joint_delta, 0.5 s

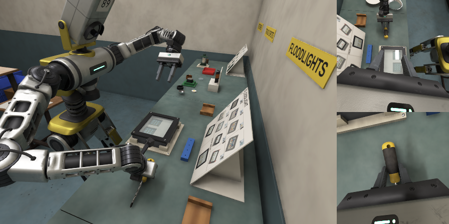R joints 55 63 -71 100 -81 65 -63, 416 -220 17, -1 50 -87, 100 3 0, 31. L joints 119 51 -103 109 -40 62 -55, 389 73 297, -8 -68 -73, -97 21 -9, 50. Torso joints 379. Base. Camera 613 -647 566, -23 83 -50, 96 28 4

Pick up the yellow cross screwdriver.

R529515525539523528539469 B500500500
